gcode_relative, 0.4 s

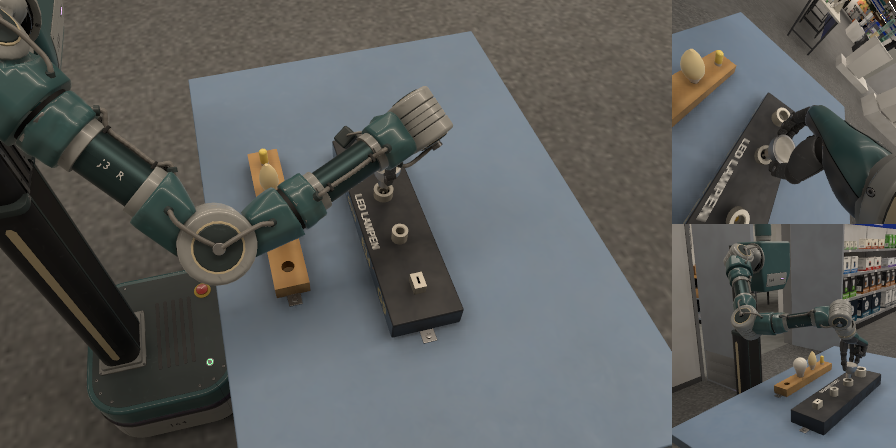R 564 -132 119, 1 -3 -100, 1 100 -3, 42, tips 16 17 124, 23 72 125, 6 75 126, -10 43 56, -22 41 51. Base. Camera 347 -770 874, 12 58 -81, 97 -23 -2

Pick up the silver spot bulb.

G91 G1 X-0.2 Y0.5 Z-15.5 A-0.2 B-0.3 C0.0 S26.8
